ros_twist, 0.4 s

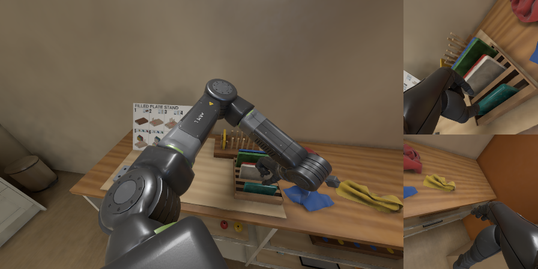R 503 -191 312, 0 0 -100, 100 0 0, 96, tips 15 -12 123, 21 106 124, 4 106 125, -13 107 122, -28 104 102. L 418 237 149, -18 19 -96, -64 -77 -3, 10, tips 15 -29 124, 15 -65 126, 6 -43 74, -10 -40 66, -22 -39 59. Base. Head 60 36. Camera 46 75 613, 40 70 -59, 86 -51 -2

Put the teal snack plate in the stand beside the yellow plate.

right_twist: {linear: {x: 0.000, y: 0.000, z: 0.000}, angular: {x: 0.00, y: 0.00, z: 0.00}}
right_gripper: {position: 0.096}
right_thumb: {thumb_x: 0.000, thumb_y: 0.000, thumb_z: 0.000}
right_index: {index_x: 0.000, index_y: 0.000, index_z: 0.000}
right_middle: {middle_x: 0.000, middle_y: 0.000, middle_z: 0.000}
right_ring: {ring_x: 0.000, ring_y: 0.000, ring_z: 0.000}
right_little: {little_x: 0.000, little_y: 0.000, little_z: 0.000}
left_twist: {linear: {x: 0.000, y: 0.000, z: -0.074}, angular: {x: 0.00, y: 0.00, z: 0.00}}
left_gripper: {position: 0.003}
left_thumb: {thumb_x: 0.000, thumb_y: -0.013, thumb_z: 0.000}
left_index: {index_x: -0.001, index_y: 0.013, index_z: 0.000}
left_middle: {middle_x: 0.000, middle_y: 0.000, middle_z: 0.000}
left_ring: {ring_x: 0.000, ring_y: 0.000, ring_z: 0.000}
left_little: {little_x: 0.000, little_y: 0.000, little_z: 0.000}
cmd_vel: {linear: {x: 0.000, y: 0.000}, angular: {z: 0.000}}
head: {pan: 0.00, tilt: 0.00}
